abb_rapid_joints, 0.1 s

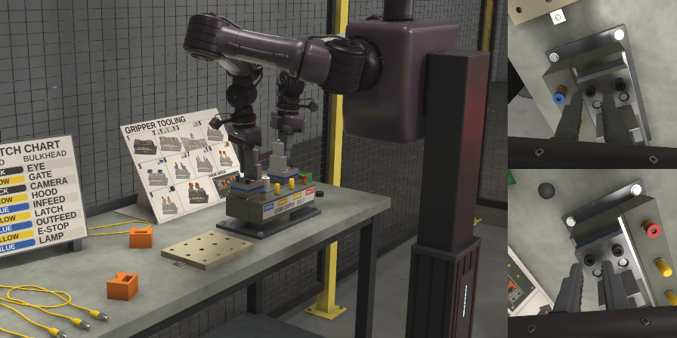R joints 99 37 -108 106 -71 3 89, 462 -123 162, 3 8 -100, -94 35 0, 20. L joints 104 31 -114 108 -67 9 52, 435 91 162, -3 -7 -100, 91 -41 0, 20. Torso joints 844. Base. Camera -726 1569 657, 59 -77 -25, -79 -61 1
T_ROB_R: MoveAbsJ [98.6,37.1,-107.8,105.8,-71.2,3.0,88.8], vmax, fine, tool0;
T_ROB_R: g_MoveTo 19.7;
T_ROB_L: MoveAbsJ [103.7,30.7,-113.7,107.7,-67.0,8.9,51.9], vmax, fine, tool0;
T_ROB_L: g_MoveTo 20.1;
Set_torso [843.9];
Set_base [0.0,0.0,0.0];

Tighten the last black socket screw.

T_ROB_R: MoveAbsJ [101.3,36.9,-108.7,107.0,-72.1,6.2,72.7], vmax, fine, tool0;
T_ROB_L: MoveAbsJ [102.9,31.5,-110.6,107.2,-69.4,7.6,68.4], vmax, fine, tool0;
T_ROB_L: g_MoveTo 19.6;
Set_torso [842.3];
